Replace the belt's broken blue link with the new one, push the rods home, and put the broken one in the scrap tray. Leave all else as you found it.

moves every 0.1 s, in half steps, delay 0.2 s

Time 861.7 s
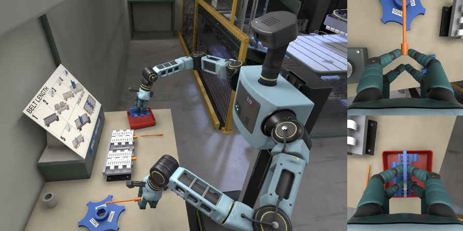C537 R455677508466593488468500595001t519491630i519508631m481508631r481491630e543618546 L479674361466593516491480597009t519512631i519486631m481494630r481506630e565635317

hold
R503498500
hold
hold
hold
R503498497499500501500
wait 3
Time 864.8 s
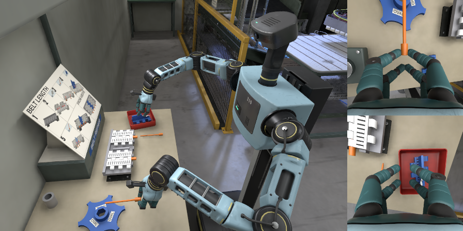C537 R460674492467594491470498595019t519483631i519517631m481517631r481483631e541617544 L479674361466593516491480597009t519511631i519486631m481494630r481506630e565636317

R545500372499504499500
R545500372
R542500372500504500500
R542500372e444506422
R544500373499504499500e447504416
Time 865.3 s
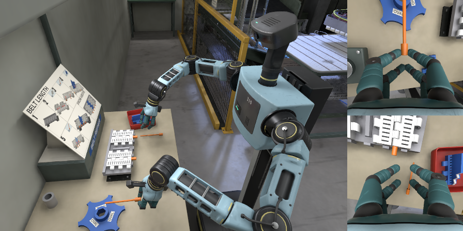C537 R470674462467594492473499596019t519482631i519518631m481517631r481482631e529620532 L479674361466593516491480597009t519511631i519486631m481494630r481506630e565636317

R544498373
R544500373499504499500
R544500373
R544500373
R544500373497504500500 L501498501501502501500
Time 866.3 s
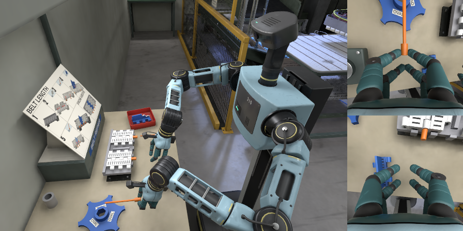C537 R486676410468595493478500598019t519482631i519518631m481517631r481482631e515623493 L479674360465592517492479597009t519511631i519486631m481494630r481506630e565635317

R527518426
R519512454
hold
hold
hold
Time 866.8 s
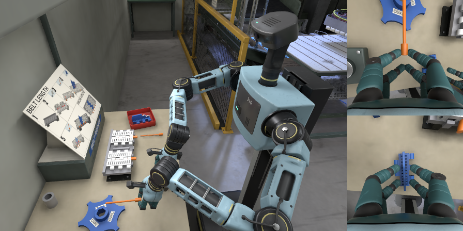C537 R492679393468595494479499598019t519482631i519518631m481517631r481482631e517624474 L479674360466592517491479597009t519511631i519486631m481494630r481506630e565635317

hold
R501500501 L501500501
R501510501
R499528501499498501500
R499542501499496501500
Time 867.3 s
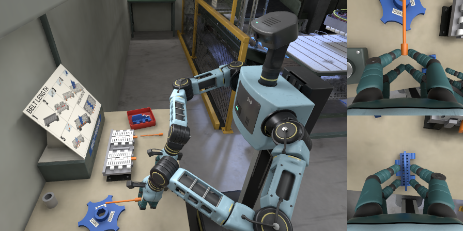C537 R492680393468595494479500598019t519482631i519518631m481517631r481482631e517624473 L479674360466592517491479597009t519511631i519486631m481494630r481506630e565635317

R500546503
R500542503
R500536503499498499500
R501528501
hold
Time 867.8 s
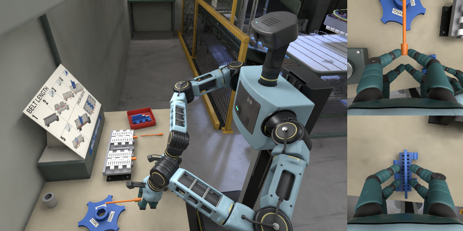C537 R491689393468595493477500597019t519482631i519518631m481517631r481482631e518628473 L479674360466592517491479597009t519511631i519486631m481494630r481506630e565636317

R503504503
hold
hold
hold
hold
hold
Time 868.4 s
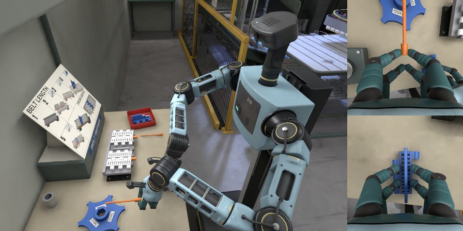C537 R492691393469595492477500597019t519482631i519518631m481517631r481482631e518629473 L479674360466592517491479597009t519511631i519486631m481494630r481506630e565636317

R500498506
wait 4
Rt500506500i500495500m500495500r500504500
hold
Rt500506500i500495500m500495500r500504500
Rt500506500i500495500m500495500r500504500
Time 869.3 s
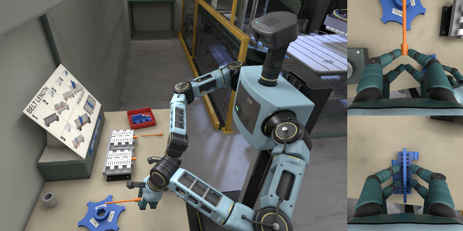C537 R491691393469595492477500597017t519484631i519517631m481517631r481483631e518629473 L479674360466592517491479597009t519511631i519486631m481494630r481506630e565636317

Rt500506500i500495500m500495500r500504500
Rt500506499i500495500m500495500r500504500
Rt500501499i500499500m500499500r500504500
Ri500500499r500505500
Rt500505498i500494498m500495498r500503499
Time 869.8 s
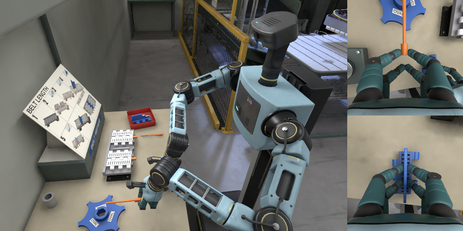C537 R491691393469595492477500597003t519492632i519511632m481510632r481489631e518629473 L479674360466592517491479597009t519511631i519486631m481494630r481506630e565636317

Rt500509497i500487495m500488495r500508496
Rt500512495i500482492m500482492r500514493
Ri500482491m500482491r500515492
R500486503t500512495
R496466507m500484492
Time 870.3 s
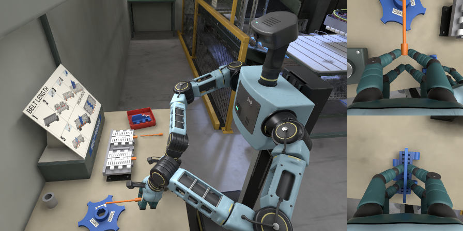C537 R491691393469595492477500597001t519493631i519510631m481508631r481491631e518629473 L479674360466592517491479597009t519511631i519486631m481494630r481506630e565636317

R482444519500502500500
R464428535500504500500
R446422551500504500500
R434418561500506500500
R425428567500506500500
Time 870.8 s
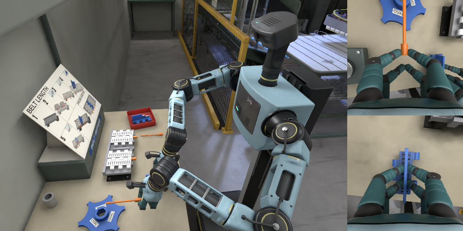C537 R488683396469595492478501597000t519493631i519510631m481508631r481491631e517626476 L479674360466592517491479597009t519511631i519486631m481494630r481506630e565636317

R424444571500506500500
R421462574500506500500
R418480577501506501500
R417490578501506501500
R416498580501508501500
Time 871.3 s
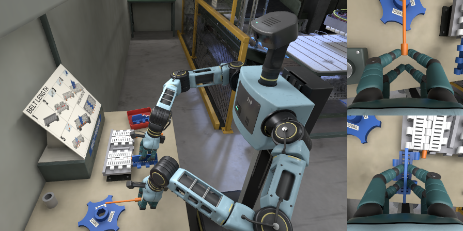C537 R471669411468595493482501598000t519493631i519510631m481508631r481491631e514618488 L479674360466592517491479597009t519511631i519486631m481494630r481506630e565636317

R416498580
R417500578500506500500
R420500575499506501500
R425504570499506501500
R439512555499506501500
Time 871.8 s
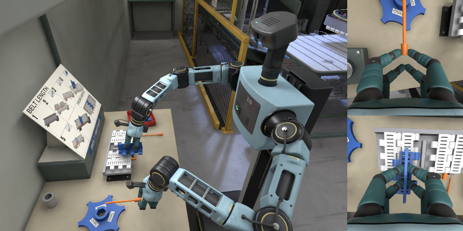C537 R454669426468595495486500599000t519493631i519510631m481508631r481491631e514618493 L479674360466592517491479597009t519511631i519486631m481494630r481506630e565635317

R457522536
R476522519
R492514509
hold
hold
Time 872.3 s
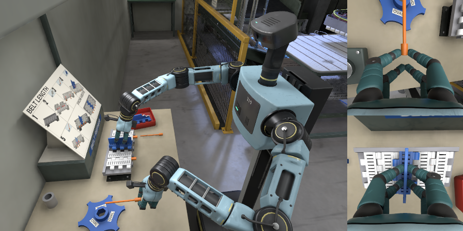C537 R442672436469595496489501599000t519493631i519510631m481508631r481491631e514619493 L479674360466592517491479597009t519511631i519486631m481494630r481506630e565635317

hold
R503502500501496501500
R503504500503494503500
R503506500503492503500
R504508501
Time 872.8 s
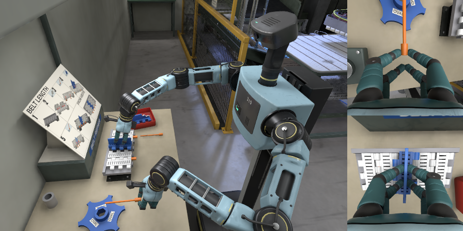C537 R441673436468595496489501599000t519493631i519510631m481508631r481491631e514619493 L479674360466592517491479597009t519511631i519486631m481494630r481506630e565635317

R503512503500496503500
R503514503
R503518503
R504520501
R501520501
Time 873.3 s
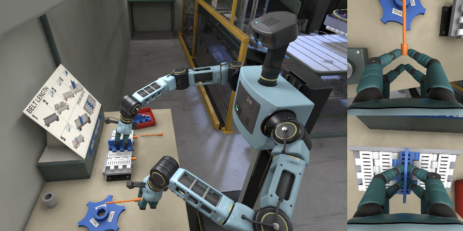C537 R441676436466594496485499599000t519493631i519510631m481508631r481491631e514620493 L479674360466592517491479597009t519511631i519486631m481494630r481506630e565635317

hold
hold
hold
R500498500
R500488500
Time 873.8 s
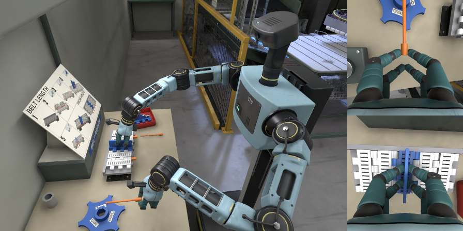C537 R442677436466594496485499599000t519494631i519510631m481508631r481491630e514621493 L479674360465592517491479597009t519511631i519486631m481494630r481506630e565636317

R500478500
R501472501
R503476503
R503484503500500500500
hold
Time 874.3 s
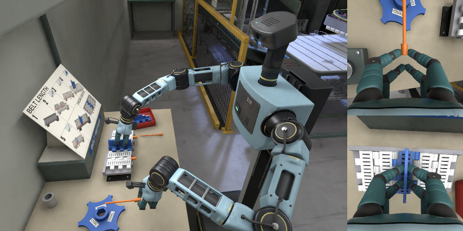C537 R441675436466594496485499599001t519493631i519510631m481508631r481491630e514620493 L479674360466592517491479597009t519511631i519486631m481494630r481506630e565636317

hold
L501498501
hold
R501498501501500496500
R501500501503500489500
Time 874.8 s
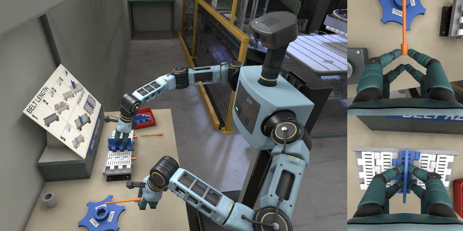C537 R441673436467594496485499599000t519493631i519510631m481508631r481491630e514619493 L479674360466592517491479597009t519511631i519486631m481494630r481506630e565635317

R500500500504498487500
hold
R501498501501500496500
hold
hold
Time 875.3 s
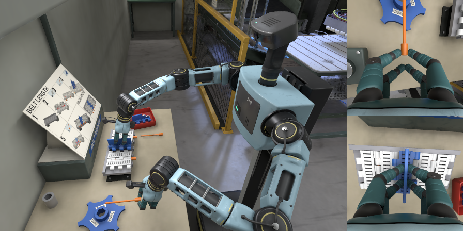C537 R441674436473596497484498599000t519493631i519510631m481508631r481491630e514618488 L479674360466592517491479597009t519511631i519486631m481494630r481506630e565635317

hold
R503500503
R503504503
R504506504
R504510504
R503512503
R503516503
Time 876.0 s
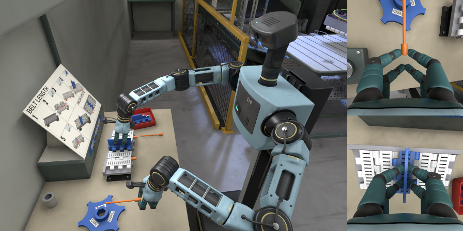C537 R441675436473596497484498599000t519493631i519510631m481508631r481491630e514619488 L479674360466592517491479597009t519511631i519486631m481494630r481506630e565635317

R504518501
R504518501
R504514501
R503506503
hold
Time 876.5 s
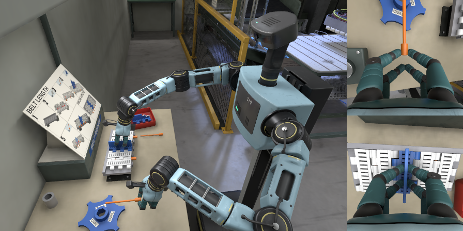C537 R441678436473596497484498599000t519493631i519510631m481508631r481491630e514620488 L479674360466592517491479597009t519511631i519486631m481494630r481506630e565635317

R503500503
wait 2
Rt500506498i500491497m500492497r500508497 L512502531e493514510
R503494503t499500500i500501500m500501500r500499500 L521506562
R503472503t500498500i500502500m500502500r500498500 L530510590
R504448504t500496500i500504500m500504500r500496500 L536510604
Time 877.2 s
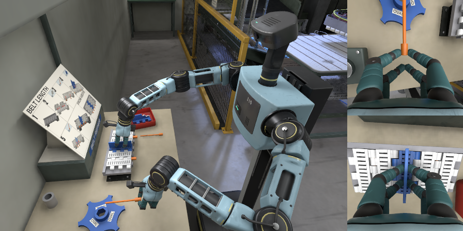C537 R441679436473596497485498599001t519493631i519510631m481508631r481491630e514621488 L479674361466592517491479597009t519511631i519486631m481494630r481506630e565636317

R513432515t500488499i500509499m500510499r500490500 L539512609
R525432529t500488499i500510499m500510499r500489500 L541512614501500499500
R544454556499502501500i500505500m500507500r500494501 L541512614
R561476578t500497500r500498500 L539512615
R573494594499504501500 L539512615
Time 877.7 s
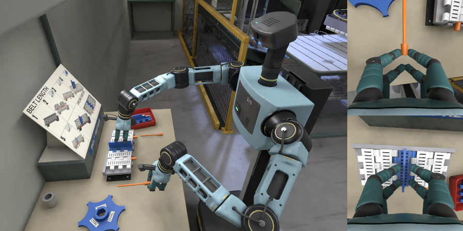C537 R443669438473596497484498599020t518482631i519519631m481517631r481482631e514617493 L486677382466592517491479597009t519511631i519486631m481494630r481506630e561641322

R577504599499504501500 L541512614500502500500
R576514594499504501500t500501500 L542512612
R574520590 L541514611
R573528586499504499500 L535514608
R568532582500504500500 L526514603
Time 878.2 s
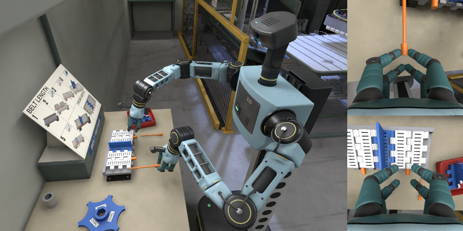C537 R456667456470595497487499599025t518480631i519520631m481520631r481480631e520617518 L495680406466593517491479597009t519511631i519486631m481494630r481506630e553647334

R563532574500504500500 L513516593
R552526561 L502516582
R535516539 L489518570e480510567
L480516558
R507502504 L474512539
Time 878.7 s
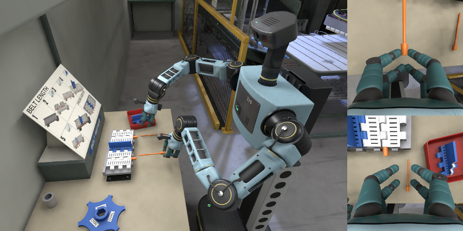C537 R470673473468595497489500599024t518480631i519520631m481520631r481480631e532619536 L499683428466593517492480598009t519511631i519486631m481494630r481506630e546651350

L472508520
L479504508
hold
hold
hold
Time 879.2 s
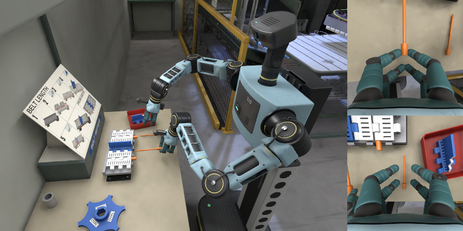C537 R472674475469595497489500599024t518480631i519520631m481520631r481480631e534619538 L493686436467593517492479598009t519511631i519486631m481494630r481506630e543651359

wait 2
R501498496 L501498496
L500498494
hold
R503500497 L501500496
L503500497
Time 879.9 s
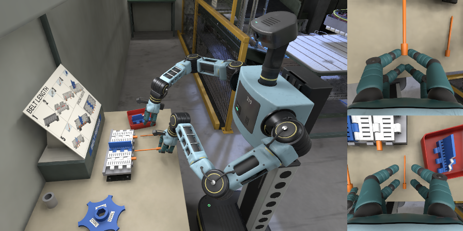C537 R472674475469595497489500599024t518480631i519520631m481520631r481480631e534619538 L493686436466593517492479597009t519511631i519486631m481494630r481506630e543651359

hold
hold
L499500499500500503500
L494502497500500506500
L489502497500500506500
R507500498 L484502496
